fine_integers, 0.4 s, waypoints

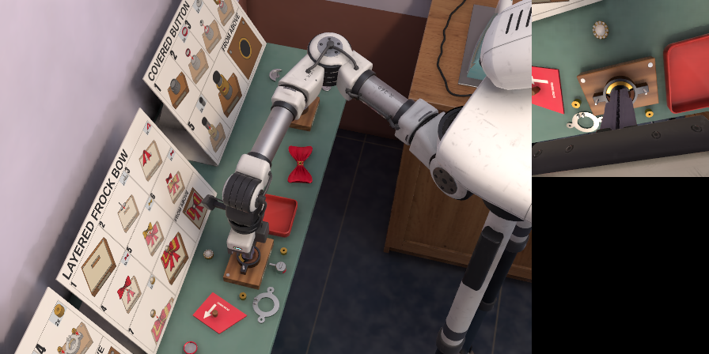R 554 299 47, 0 -1 -100, 34 -94 1, 2. Base. Camera -22 979 1550, 36 -46 -81, -81 -59 -2
55373,29903,4660,30860,5387,-90,175,0,0,0

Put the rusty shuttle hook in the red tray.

55693,29133,7029,30870,5375,-58,11,-14,1,0
